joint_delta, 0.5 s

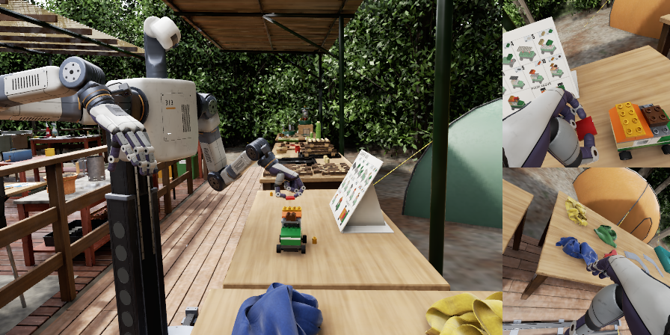R joints 82 115 -71 131 -92 61 -160, 359 -450 356, 0 0 -100, 100 0 0, 96, tips 15 -12 123, 21 106 124, 4 106 125, -13 107 122, -28 104 102. L joints -6 24 -12 134 3 -84 62, 445 212 144, 19 -30 -93, -85 -52 -1, 16, tips 16 -25 108, 17 -66 109, 6 -45 63, -10 -43 56, -22 -42 51. Torso joints 728. Base. Camera 967 -1036 468, -47 87 -15, 88 47 -4

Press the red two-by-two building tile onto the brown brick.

R501501500501501500500500 L606470423432553505428485t501489495i502513494m500500500r500500500l500500500 B500500500
